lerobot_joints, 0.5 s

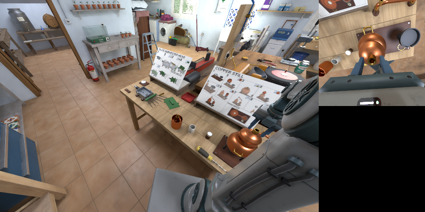R joints 18 4 -19 114 2 63 3, 375 -234 248, 0 0 -100, -66 -75 0, 44. Torso joints 455. Base. Camera 4 167 690, 70 15 -70, 21 -98 0
{"j1.pos": 18.4, "j2.pos": 4.5, "j3.pos": -19.2, "j4.pos": 113.5, "j5.pos": 1.7, "j6.pos": 62.5, "j7.pos": 2.9, "grip.pos": 40, "t1.pos": 455.0, "forward.pos": 0.0, "left.pos": 0.0, "turn_left.pos": 0.0}

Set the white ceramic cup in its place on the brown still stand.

{"j1.pos": 12.7, "j2.pos": -1.7, "j3.pos": -14.0, "j4.pos": 115.2, "j5.pos": 0.0, "j6.pos": 66.2, "j7.pos": 14.6, "grip.pos": 69, "t1.pos": 455.0, "forward.pos": 0.0, "left.pos": 0.0, "turn_left.pos": 0.0}
